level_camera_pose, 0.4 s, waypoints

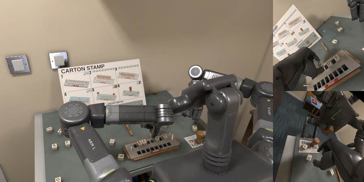R 304 641 810, -2 100 -5, -13 -5 -99, 18, tips 15 23 124, 15 70 125, 6 43 74, -10 40 66, -21 39 59. L 93 649 716, -1 100 5, 29 5 -96, 9, tips 15 -29 124, 16 -62 126, 7 -45 63, -10 -42 56, -22 -41 51. Base. Camera 723, 2 52 85, 100 -4 0
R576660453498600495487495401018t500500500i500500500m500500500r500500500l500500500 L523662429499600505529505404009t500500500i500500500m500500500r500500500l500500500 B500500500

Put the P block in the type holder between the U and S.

R578665453500600495500495400018i500501500m500500499 L524668429497600504537505407000t501489497i502511497
